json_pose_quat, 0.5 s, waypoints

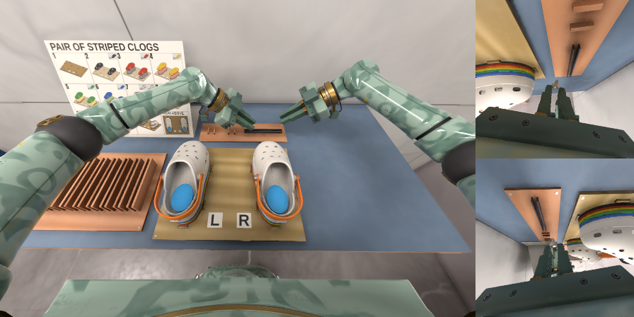R 594 -155 101, 0 78 -62, -98 -13 -16, 13. L 583 -45 84, -1 -76 -65, 94 -22 24, 13. Base. Head 0 55. Camera 180 0 457, 57 0 -82, 0 -100 0
{"right": {"position": [0.594, -0.155, 0.101], "rotation": [0.337, -0.698, 0.569, 0.275], "gripper": 0.013}, "left": {"position": [0.583, -0.045, 0.084], "rotation": [0.338, 0.742, 0.523, -0.247], "gripper": 0.013}, "base": [0.000, 0.000, 0.000], "head": [0.001, 0.960]}

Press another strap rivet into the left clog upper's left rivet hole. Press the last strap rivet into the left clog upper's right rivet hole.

{"right": {"position": [0.546, -0.107, 0.114], "rotation": [0.344, -0.877, 0.321, 0.101], "gripper": 0.010}, "left": {"position": [0.534, 0.024, 0.104], "rotation": [0.334, 0.905, 0.256, -0.064], "gripper": 0.010}, "base": [0.000, 0.000, 0.001], "head": [0.004, 0.959]}
